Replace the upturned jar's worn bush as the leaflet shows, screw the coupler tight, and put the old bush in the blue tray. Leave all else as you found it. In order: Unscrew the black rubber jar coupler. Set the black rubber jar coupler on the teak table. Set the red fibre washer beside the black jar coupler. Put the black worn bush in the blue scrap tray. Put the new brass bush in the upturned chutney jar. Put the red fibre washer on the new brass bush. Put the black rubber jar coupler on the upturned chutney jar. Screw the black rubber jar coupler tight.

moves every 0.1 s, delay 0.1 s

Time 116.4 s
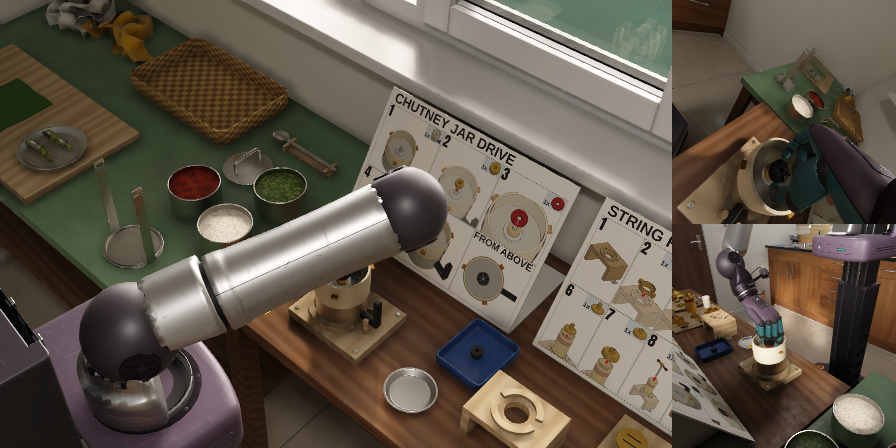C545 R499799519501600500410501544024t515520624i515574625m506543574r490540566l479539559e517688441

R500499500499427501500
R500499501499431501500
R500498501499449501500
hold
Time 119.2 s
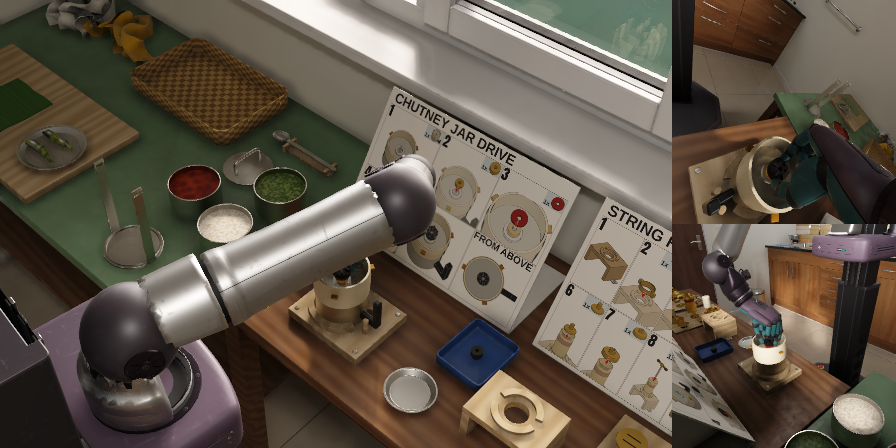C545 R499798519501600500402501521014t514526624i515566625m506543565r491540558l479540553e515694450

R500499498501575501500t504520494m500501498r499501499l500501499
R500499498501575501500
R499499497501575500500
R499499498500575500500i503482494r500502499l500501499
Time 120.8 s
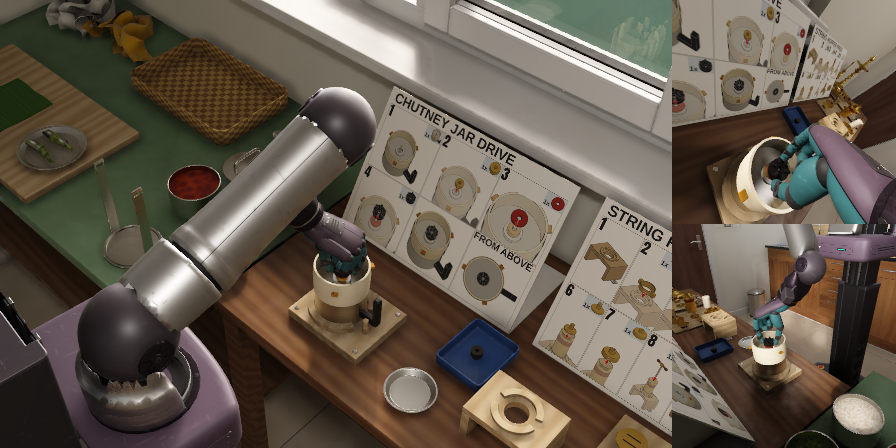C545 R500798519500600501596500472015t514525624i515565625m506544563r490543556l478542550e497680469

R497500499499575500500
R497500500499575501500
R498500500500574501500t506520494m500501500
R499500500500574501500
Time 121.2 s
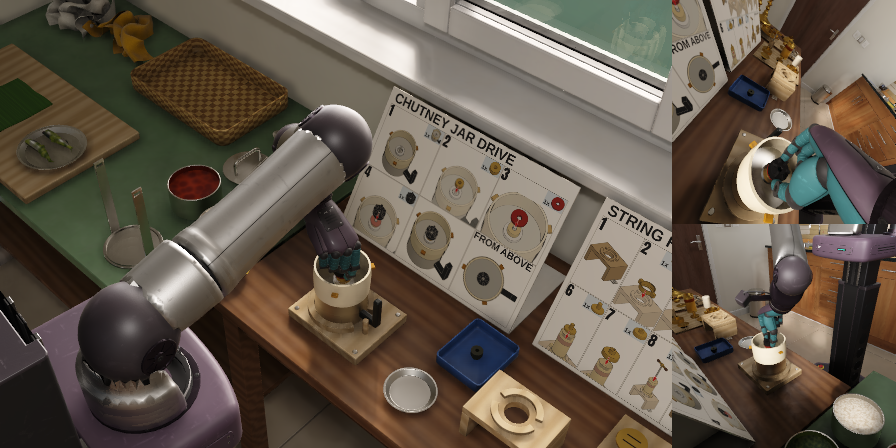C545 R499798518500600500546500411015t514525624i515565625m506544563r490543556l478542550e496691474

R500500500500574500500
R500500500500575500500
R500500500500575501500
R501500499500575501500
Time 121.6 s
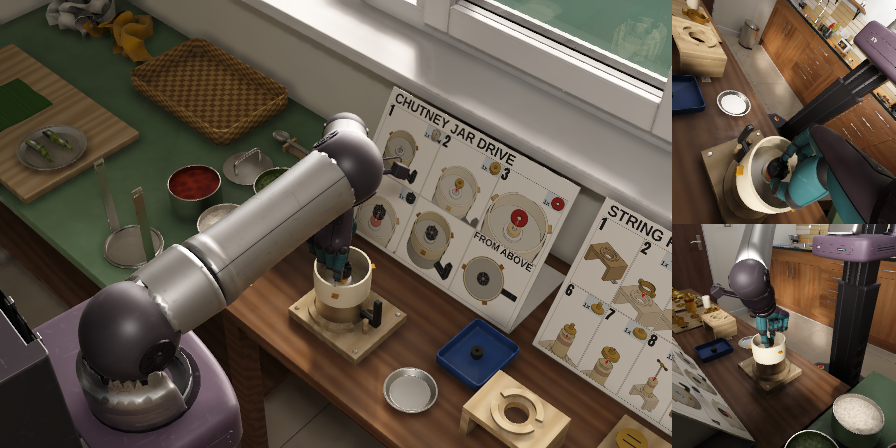C545 R498799519501600500469500405015t516526624i515566625m506545563r490543556l478542550e500700472

R501500499500563501500e528512467
R501499499500541501500
hold
hold
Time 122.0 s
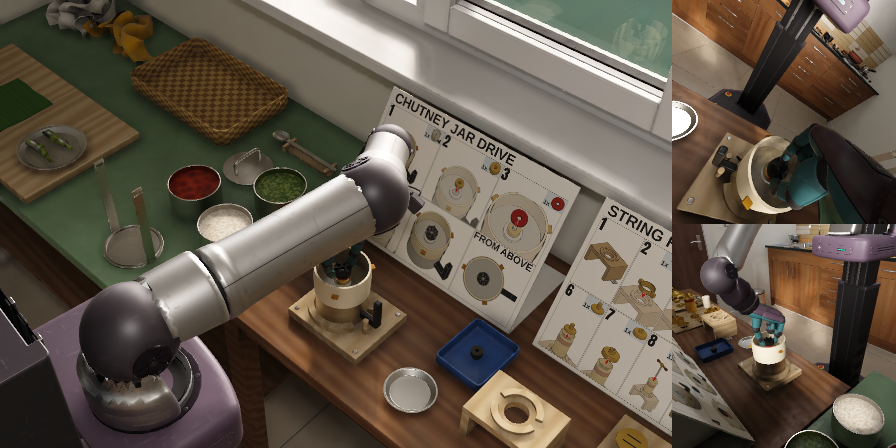C545 R499798519500600499419500441015t516526624i515565625m506545563r490543556l478542550e508704463

R500500499501503500500
Rt502520494
hold
hold
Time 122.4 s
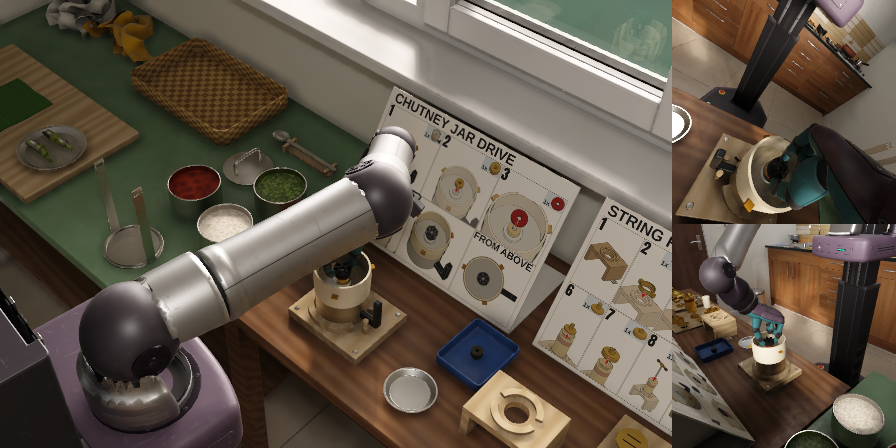C545 R499799519500600500417500445015t516526624i515566625m506545563r490543556l478542550e509704462

Rt501510498i501490498
Rt501500500i500499500
R500500498500499500500t500498500i500502500
R500500498500498500500t500496500i500504500
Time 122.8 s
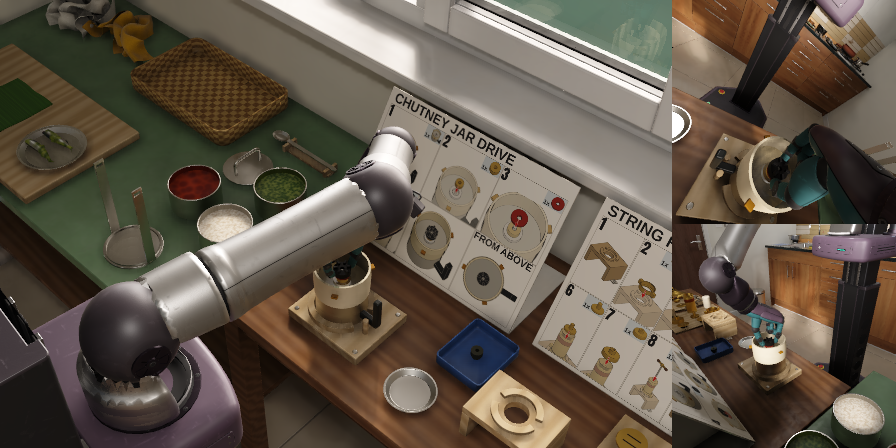C545 R499799519500600500417500445017t515524624i515567626m506545563r490543556l478542550e509704462

R500500498500490500500t500494500i500507500m500500502r500499502l500499501
R500499499500480500500m500499506r500497504l501498505
R499499499500462500500t500498500r500499505l500499504
R499499499500446500500m500500506r500499503l501498504
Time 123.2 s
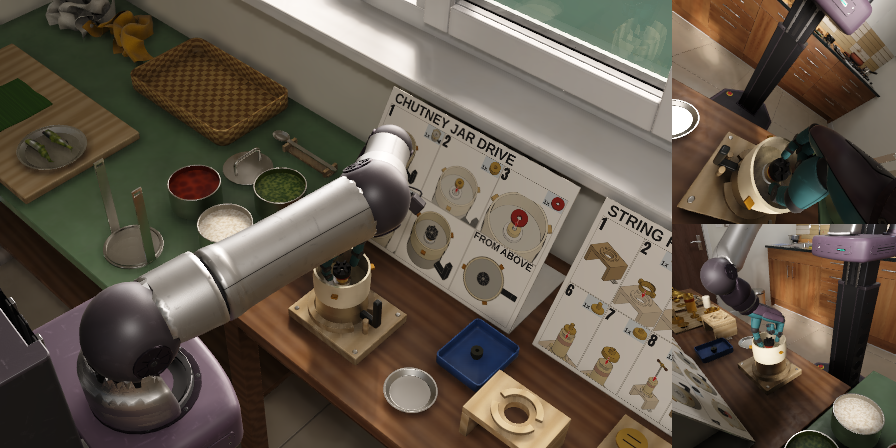C545 R499799519500600500424500435026t515519624i515574626m506544567r490541559l478540553e508704463

R499499499500434500500t500501500i501500499m500500505r500500502l500499504
R499499498500428499500m500499505r500500502l501499504
R500498498500426499500i500499500r500500502
R500499498499426499500r500500502
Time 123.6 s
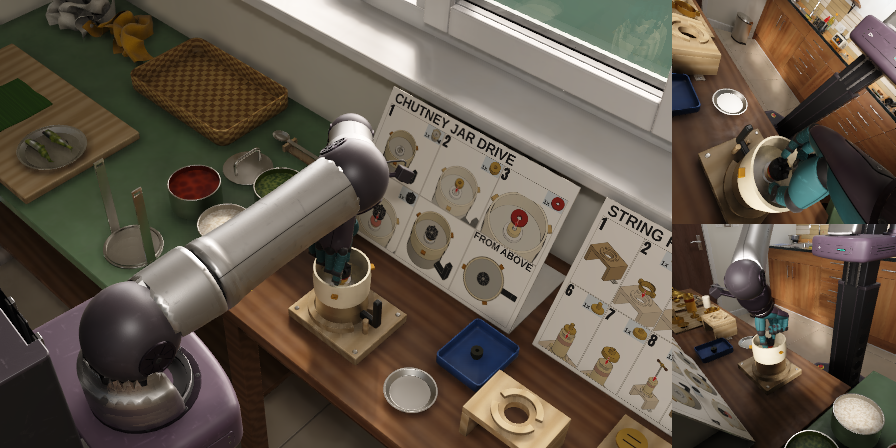C545 R499799519500600501483501401025t515520624i515574625m506544573r490541562l479539558e501702471

R500498499499426499500r500500502l500500501
R500499499499426499500r500500502
R499499499500426500500
R499499498500426500500r500499501
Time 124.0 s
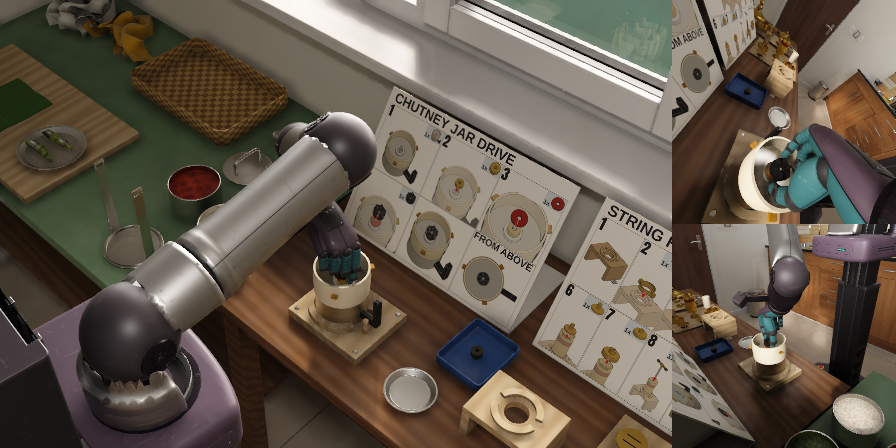C545 R499799519500600500559500420024t515520624i515574626m507543574r490541565l479539559e497693473

R499498498500427500500r500499501
R499498498500427500500
R499499498500427500500
R499499498500426500500e513472469
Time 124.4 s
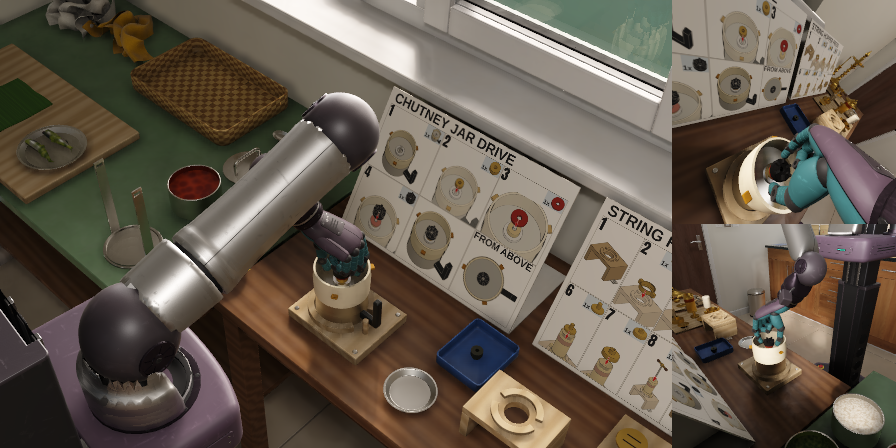C545 R499799519500600500599500487024t515520624i515574626m507543574r490540566l479539559e498682469

R499499498500426500500
R498499498500426500500
R498499497501427500500e524489455
R499500497501427501500
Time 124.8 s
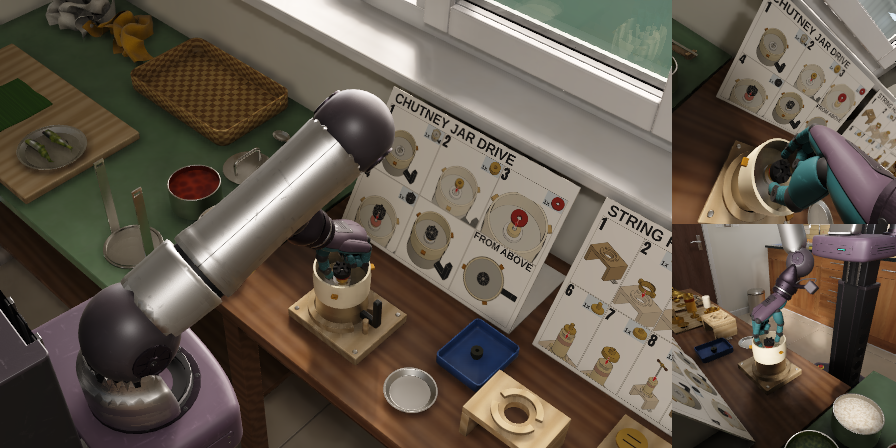C545 R499799519500600499578500562024t515520624i515574626m507543574r490540566l479539559e502674459

R499500497500427501500
R501499497500427501500
R501499497500426500500
R503499496501427500500e529534463
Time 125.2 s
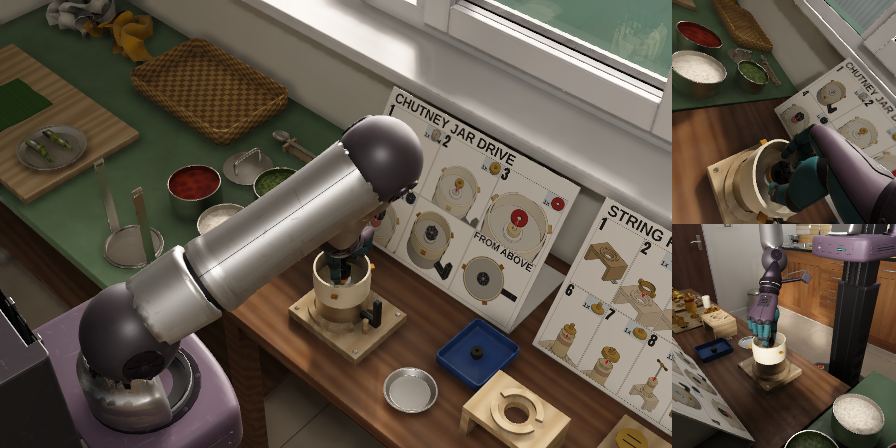C545 R498799520500600499510501600024t515520624i515574626m507543574r490540566l479539559e509673446

R503500497501427501500e523539479
R503499498501427501500
R503499499500427501500
R502499499500427501500
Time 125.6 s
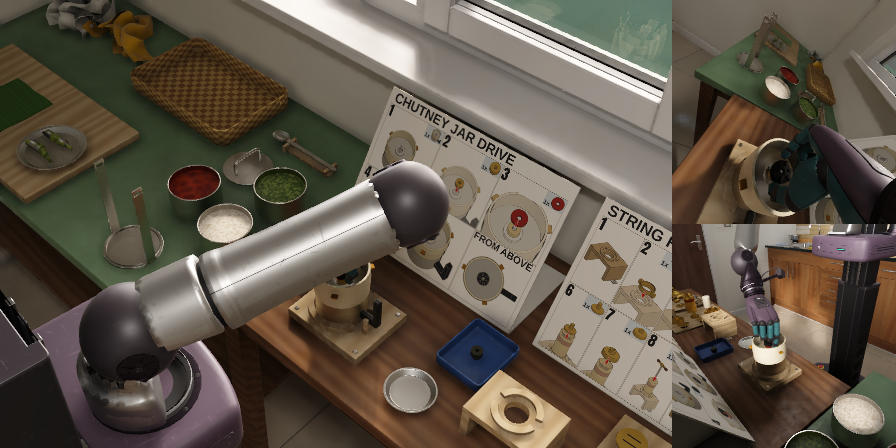C545 R498799519501600500435501576024t515520624i515574626m507543574r490540566l479539559e516683438

R502499499500427501500
R501499500499427501500
R501498500499427501500
R500498501499431501500
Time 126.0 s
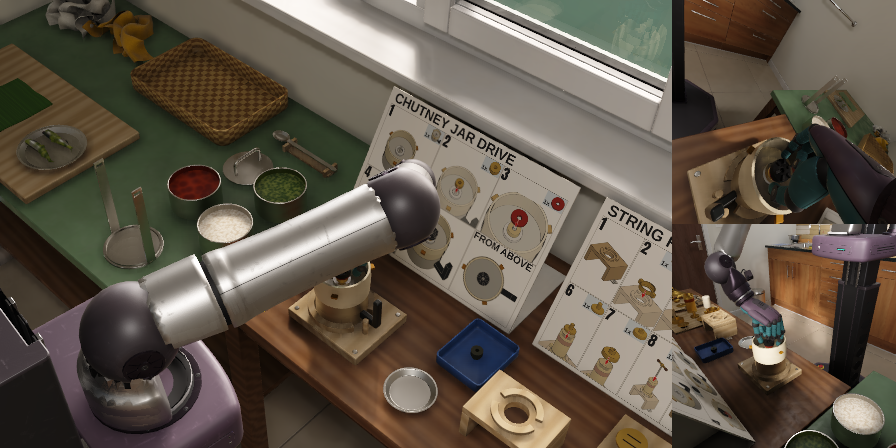C545 R499799518501600501400501506024t515520624i515574626m507543574r490540566l479539559e516694448

R500498501499449501500
hold
hold
hold
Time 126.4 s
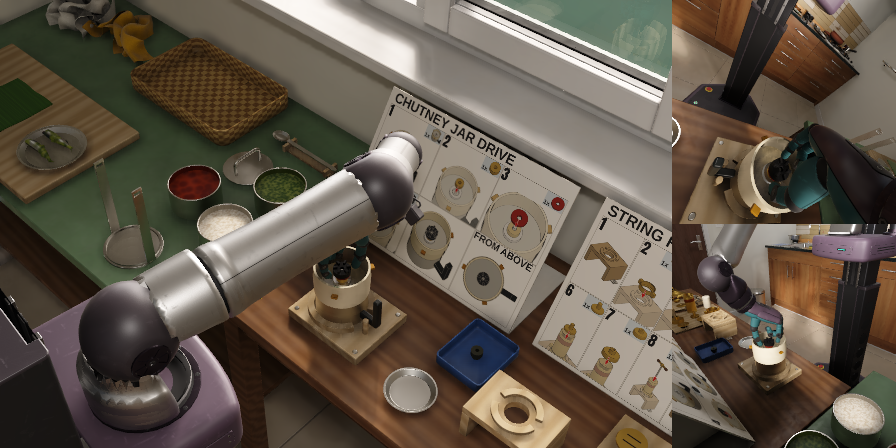C545 R499799519500600500411500454024t515520624i515574626m507543574r490540566l479539559e509700461

hold
hold
Rt500504500i500494500
hold
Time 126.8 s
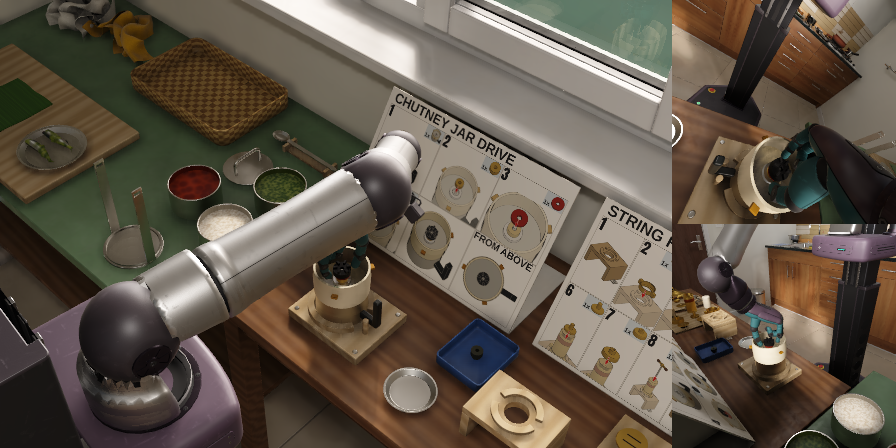C545 R499799519500600500412500453024t515520624i515573626m507543574r490540566l479539559e508700462

Rt500504500i500494500
Rt499503500i500494500
Rt500503501i500499500
Rt500499500i500497499
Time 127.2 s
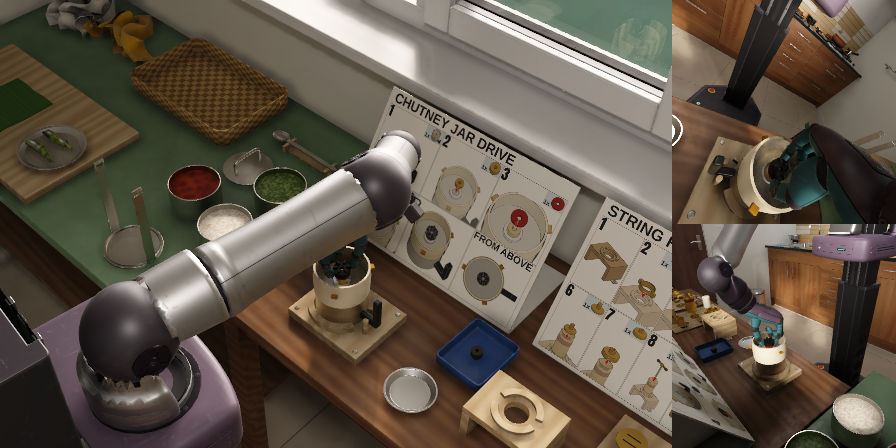C545 R499799519500600500412500453017t515524624i515568626m507543574r490540566l479539559e508700462

Rt500507498i501490497m500500499r500500499l500500499
Rt501514496i502483495m500500497r500500497l501500497
R500499499500501500500t501520495i503479494
R500499499500509500500m500500497r500500497l501501497
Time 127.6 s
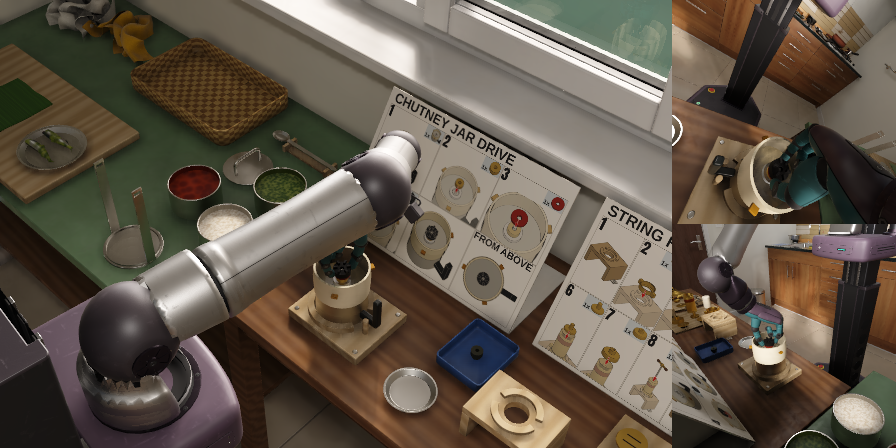C545 R499799519500600500411500453015t515525624i515566625m507543572r490540564l479539558e508700462

R500499499500520500500t501519495m500500497r500500497l501501497
R500499498500539500500i503480493m500500497r500500497
R500499498501555500500m500500497r500500497l500500498
R500499498501566500500
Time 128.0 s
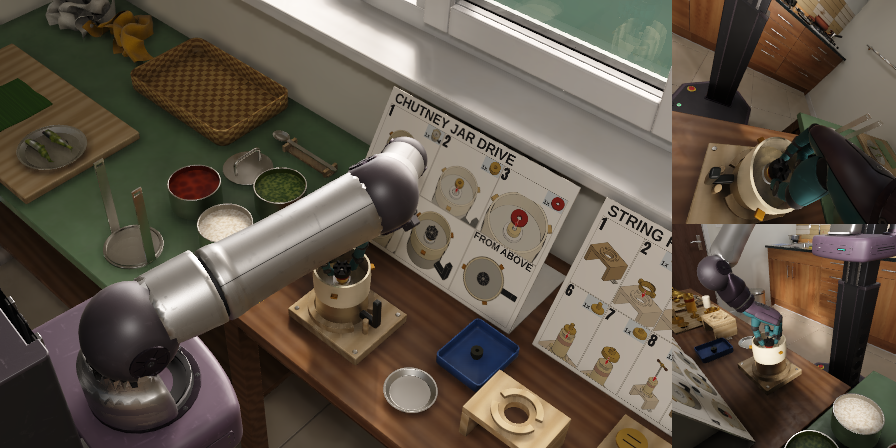C545 R499799519500600500403500477014t514525624i515566625m507544569r490540560l479540554e510699459

R501499498500572500500t503519495m500500497r500501497l500500498
R501499498500574500500
R500499498500574500500m500500497l500501498
R500499498501574500500
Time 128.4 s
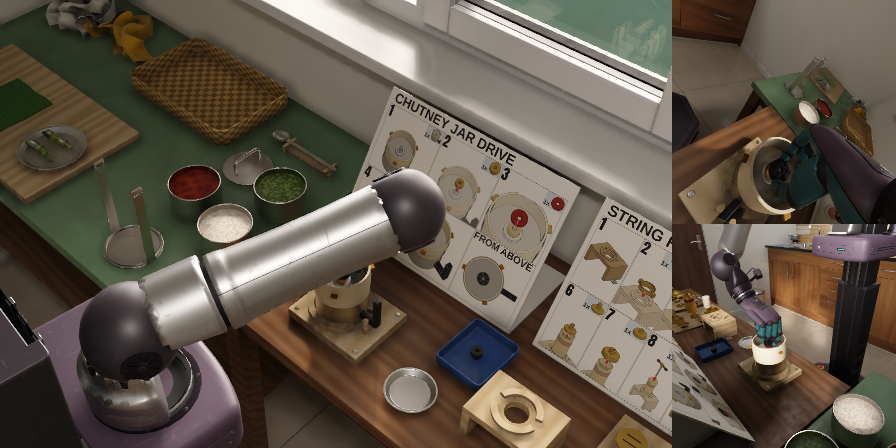C545 R499799519500600499413501550014t514525624i515565625m507544565r491541557l479540552e517691444

R500499498501574500500i503481494m500501498r499501499l500501499
R500499498501575500500
R499499498501575500500
R499499497501575500500t504520494r500502499l500501500e473471536
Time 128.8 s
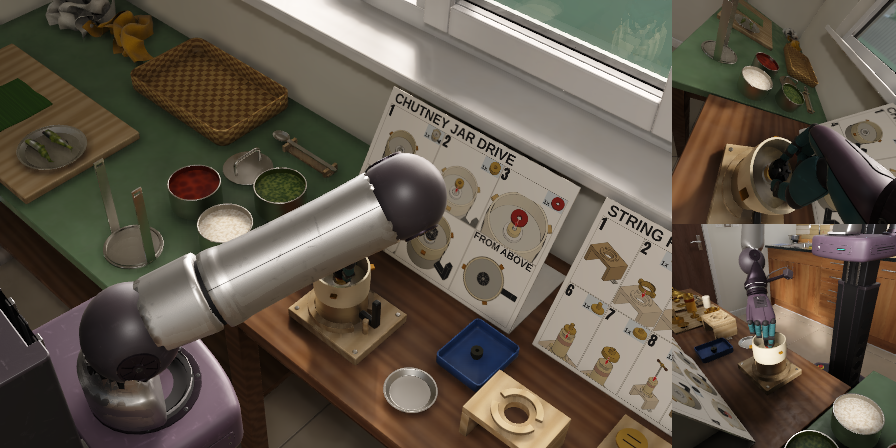C545 R499799519499600499476500597015t514525624i515565625m507545563r490541556l478541551e515680438

R500499497500574499500e469479545
R500499496500574499500
R500500496499574499500
R499500496499574499500e468503551
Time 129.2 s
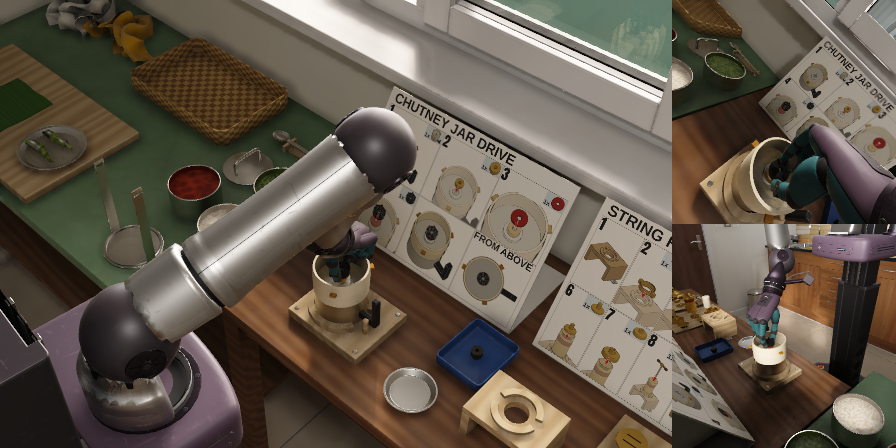C545 R499799519498600501553500585015t514525624i515565625m507545563r490543556l478542551e507672449

R498499497498574499500e472511547
R498499497498574499500
R497499497498574499500
R496500498499574500500t505520494i503482494
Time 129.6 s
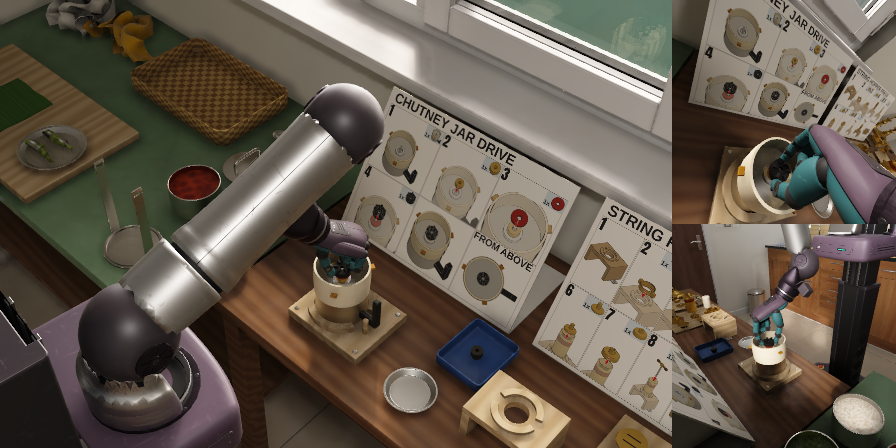C545 R500799519500600501598500521015t514525624i515565625m507545563r490543556l478542551e499674463

R496500498499574500500
R496500499499574500500
R497499499499574501500
R497499500499574501500
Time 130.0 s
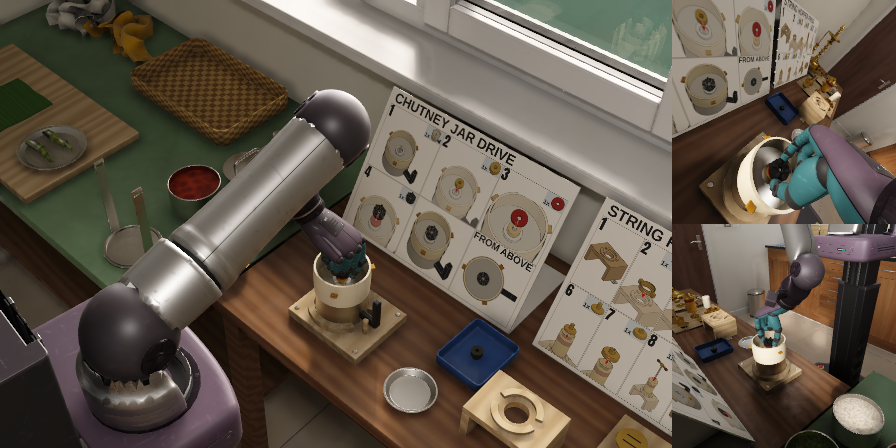C545 R499799518501600501583500444015t515525624i515565625m507545563r490543556l478542551e495683472

R498499500500574501500
R498500500500574501500
R498500500500574501500
R499499501500574501500
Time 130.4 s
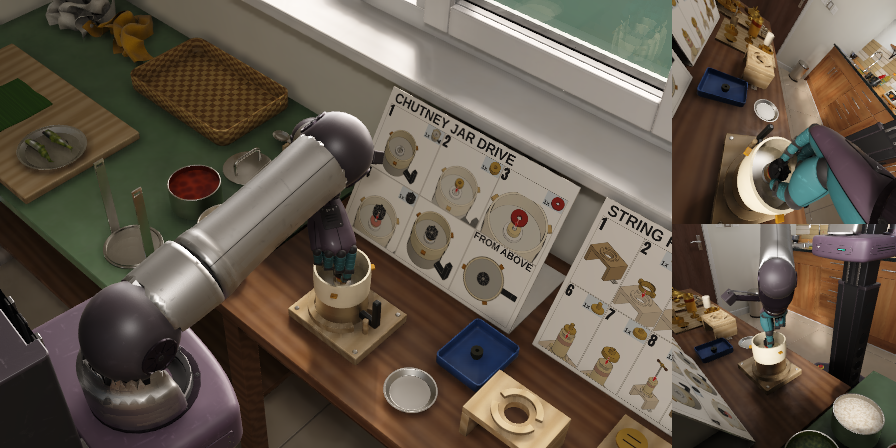C545 R499799518501600500518500402015t516525624i515565625m507545563r490543556l478542551e496694475

R500499501500574501500
R500499500500574501500
R501499500500571501500e532517463
R501499500500553501500e527515468
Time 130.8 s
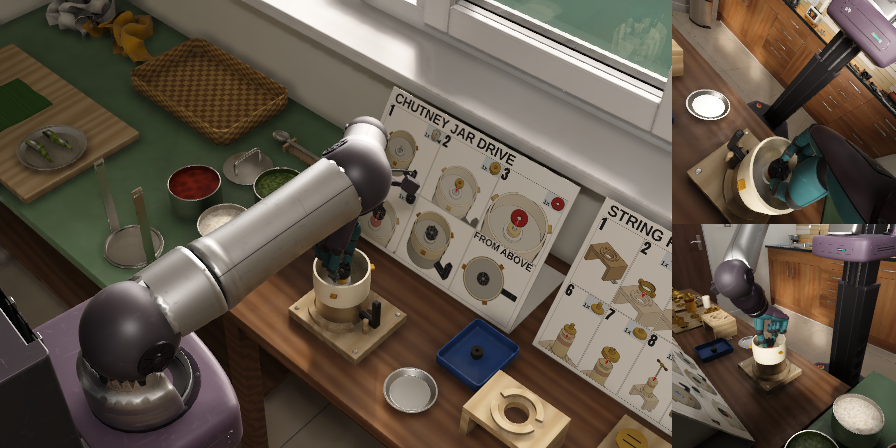C545 R499799519500600500442500418015t516525624i515565625m507545563r490543556l478542551e502701470

hold
hold
hold
hold
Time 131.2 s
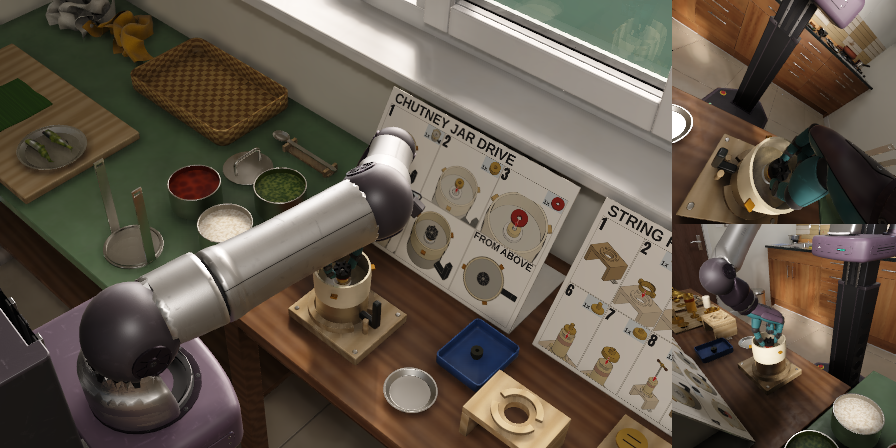C545 R499799519500600499417499444015t516525624i515565625m507545563r490543556l478542551e509705462

hold
Rt502515496i502486496
Rt501505499i501495499
Rt500499500i500501500
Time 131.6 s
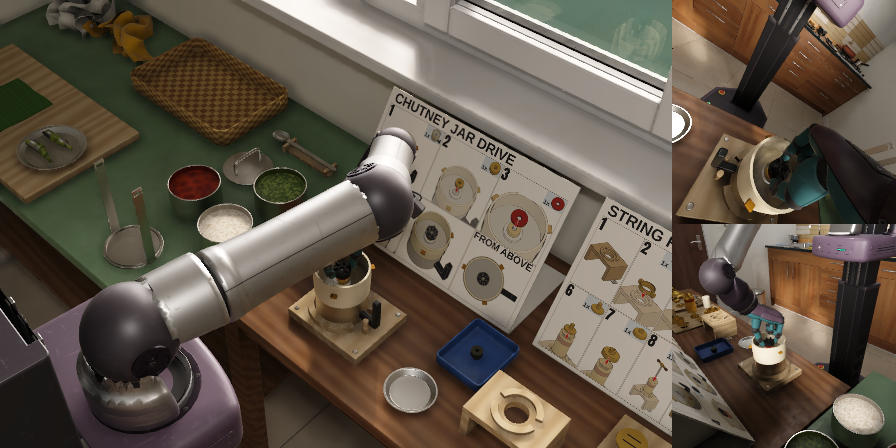C545 R499799519500600500417499444015t516525624i515566625m507545563r490543556l478542551e509705461

R500499498500498499500t500497500i500503500
R500499498500491499500t500495500i500504500
R499499498500480500500t500494500i500507500m500499505r500498504l501498502
R499499499500461500500t499497500i500505500m500500506l500499503
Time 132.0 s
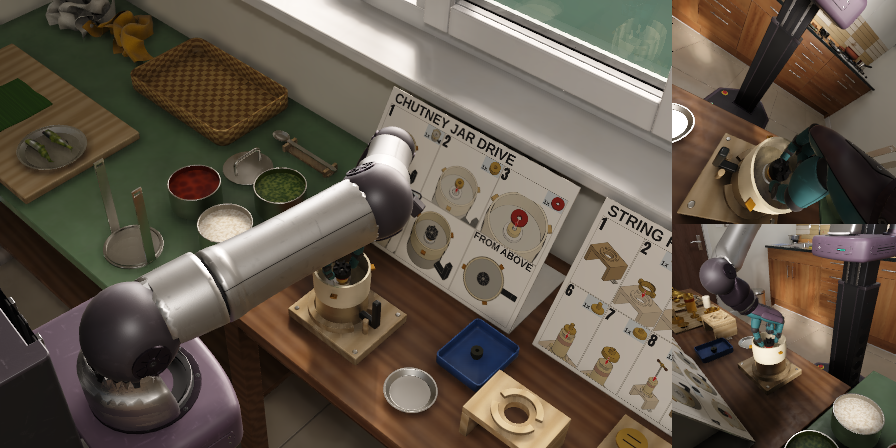C545 R499799519500600500420500441021t516521624i515570626m507545563r490543556l478542551e509705462

R499499499500445500500m499500506r500498507l501498506
R499499499500433500500m499500506l500499504
R499499499500428500500m500499505r500500504
R500498498500426500500m500500502r500500502l500500502
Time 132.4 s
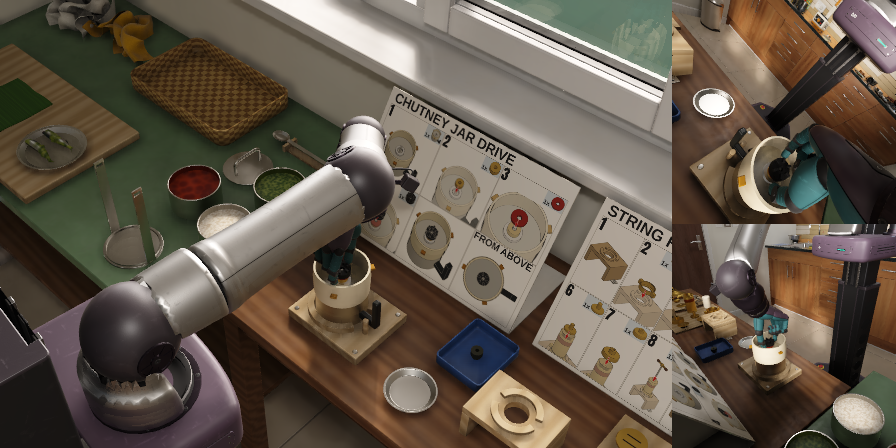C545 R499799519500600501464501407025t515519624i515574626m506544572r490540563l478540557e503704469

R500498498499426500500m500500502r500500502
R500498498499426499500r500500502
R500499499500426499500l500500501
R499499499500426499500
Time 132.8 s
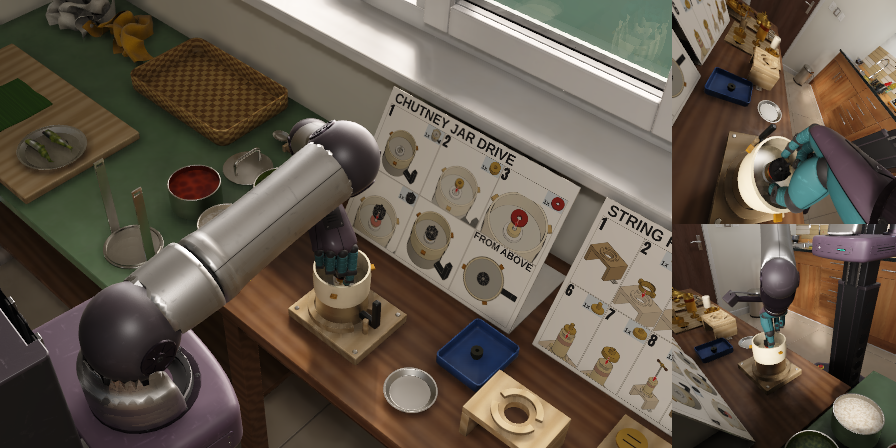C545 R499799519500600500542500409025t515519624i515574626m506543574r490540566l478540558e499696473

R499499499500426500500i500499500
R499499498500426500500l501500501
R499499498500426500500
R499499498500426500500
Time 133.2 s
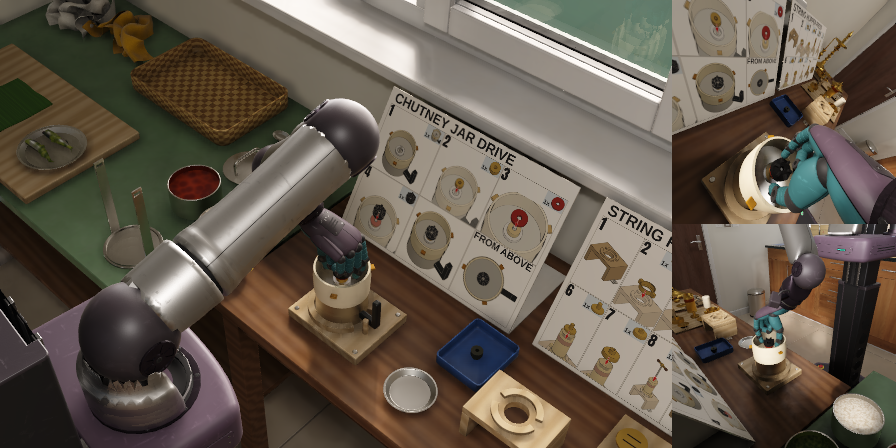C545 R499799519500600500595500468025t515519624i515574626m506543574r490541566l479539559e498685470

R499499498500426500500e513472469
R499499498500426500500
R499499497501426500500
R499499497501426500500e524488454
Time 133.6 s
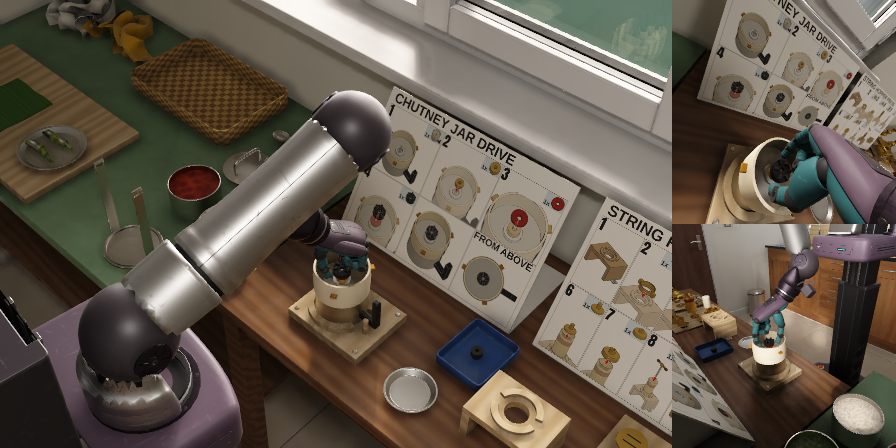C545 R499799519500600499589500547025t515519624i515574626m506543574r490541566l479539560e501676462

R498499497501426501500
R499499497500426501500
R500499497500426500500
R501499496500426500500
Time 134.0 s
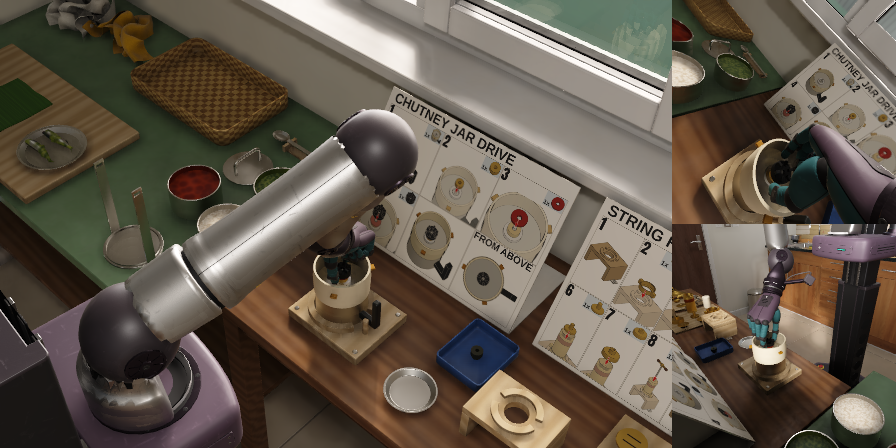C545 R498799520500600500527500596025t515519624i515574626m506543574r490541566l479539560e508673448

R502500496501426500500e527534467
R504499497501427501500e521539483
R504499498501427501500e514540499
R503499499500427501500
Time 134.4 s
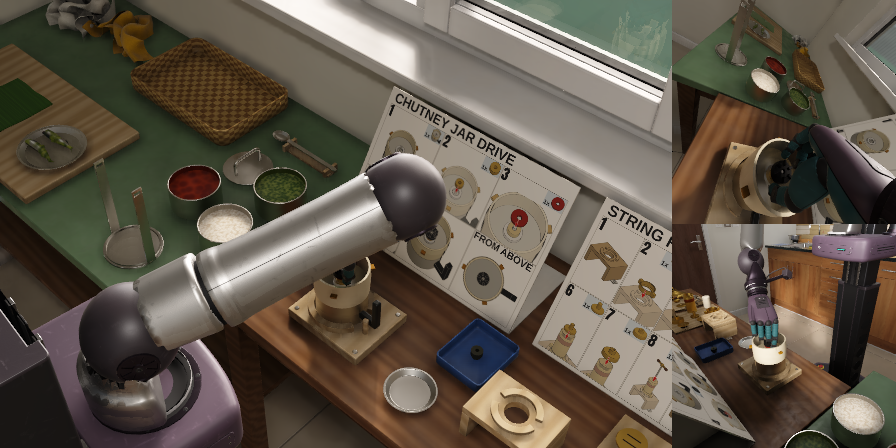C545 R498799519501600500449501586025t515519624i515574626m506543574r490541566l479539560e515680438

R502499499500427501500
R501499499499427501500
R501499499499427501500
R500498500499426501500
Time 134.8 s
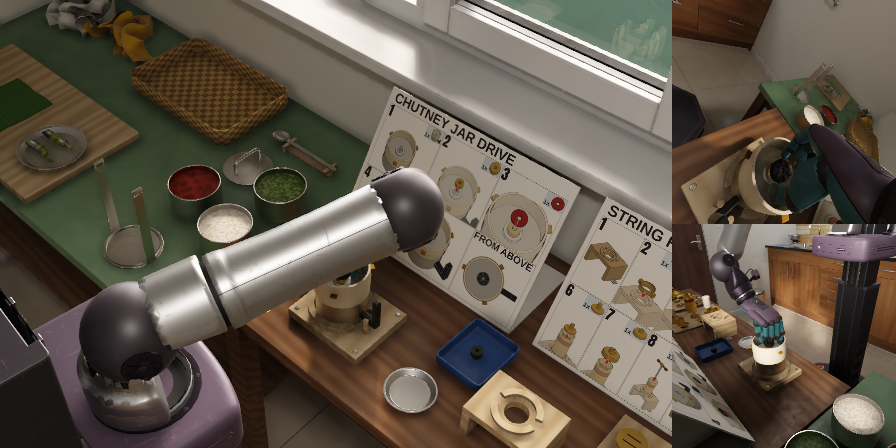C545 R499799519501600501403501523025t515519624i515574626m506543574r490541566l479539560e516692445

R500498500499430501500
R500498501499449501500
R500498501499471500500
R500499500
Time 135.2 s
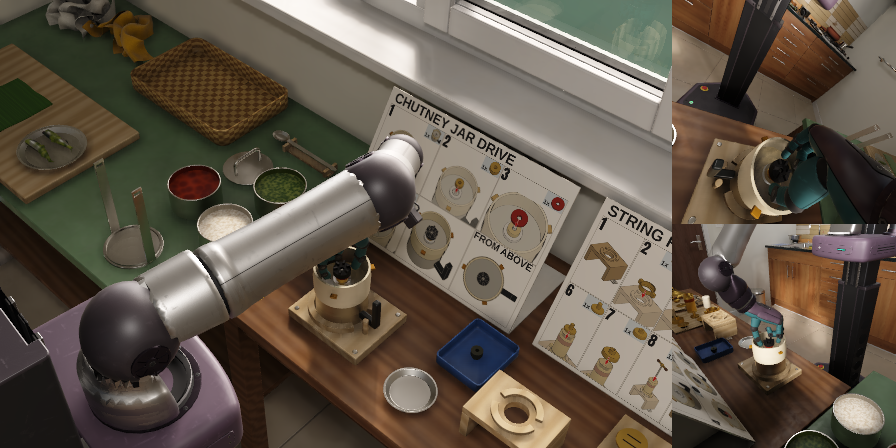C545 R499799519500600501410500455025t515519624i515574626m506543574r490541566l479539560e509699460

hold
hold
hold
hold
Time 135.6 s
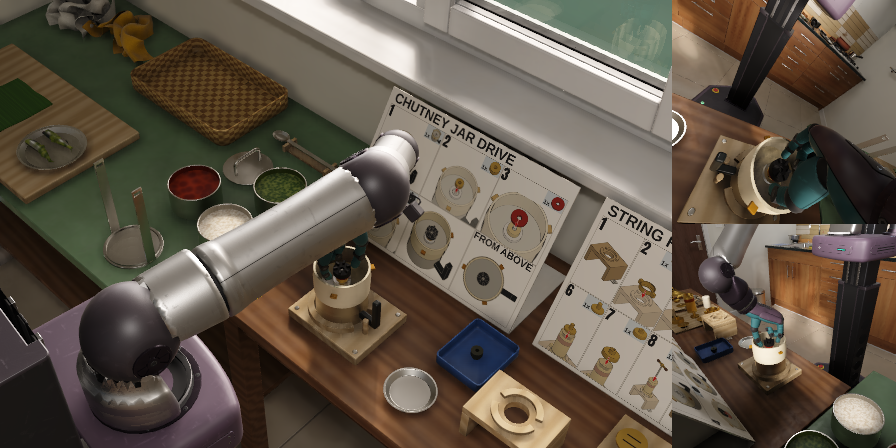C545 R499799519500600500413500450025t515519624i515574626m506543574r490541566l479539560e508700463

hold
Rt500504501i500494500
hold
Rt500504500i500494500
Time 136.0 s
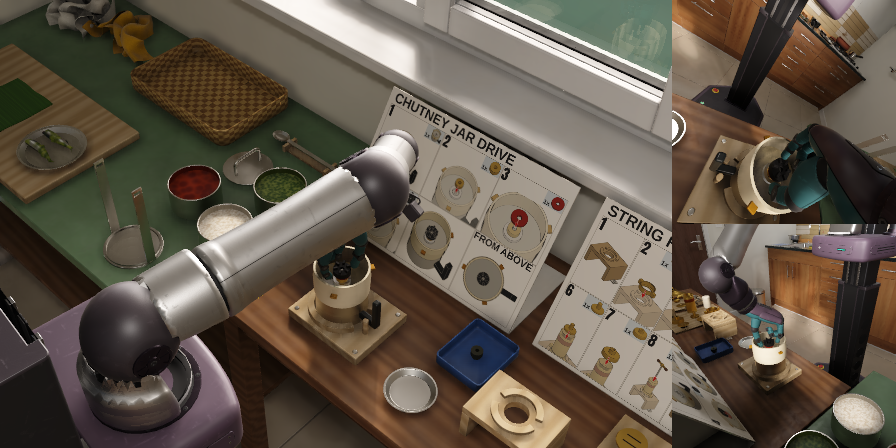C545 R499799519500600500413500450022t515521625i515571626m506543574r490541566l479539560e508700463

Rt500506500i500494500
Ri500494500
Rt500501499i500497499
Rt500508498i501491497m500500499r500500499l500500499
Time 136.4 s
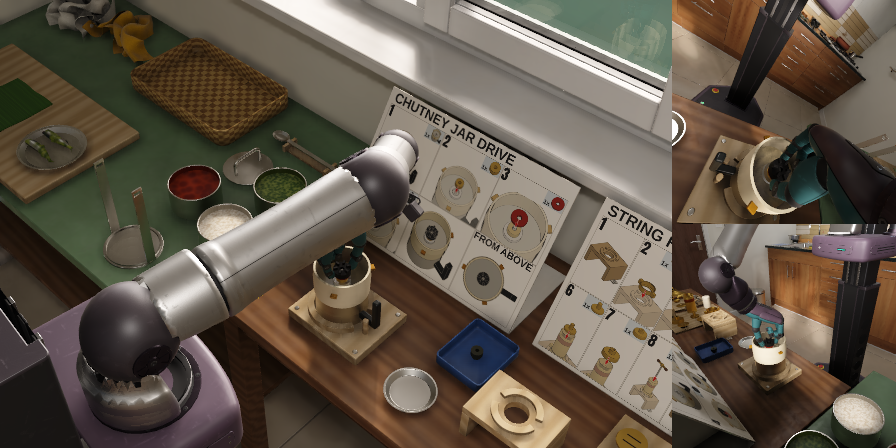C545 R499799519500600500413500450016t515524625i515567626m506543574r490541566l479539560e508700463

Rt501516496i502484495m500500497r500500497l500500497
Rt502521494i503480493
Rm500500497r500500497l501500497
R500499499500505500500i504480493m500500497r500500497
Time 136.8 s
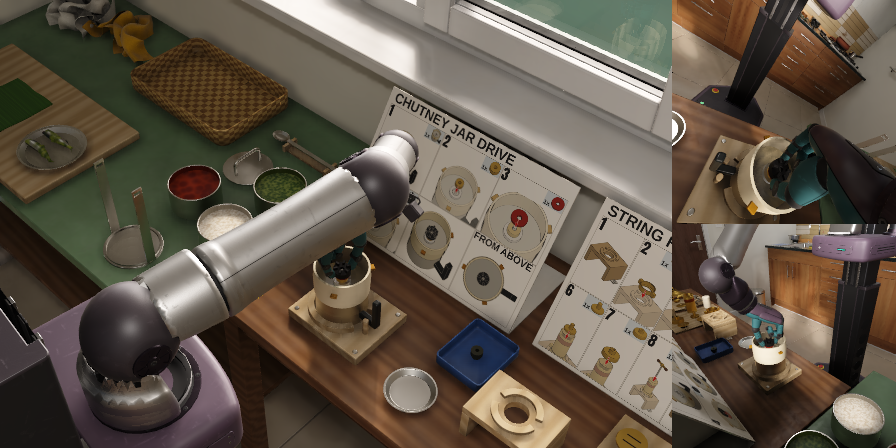C545 R499799519500600500413500450014t515525624i515566625m506543572r490540563l479540557e508700463

R500499499500514500500m500500497r500500497l501500498
R500499499500529500500m500500497r500500497l500500498
R501499498500547500500
R501499498501561500500m500500497r500501497l500500498
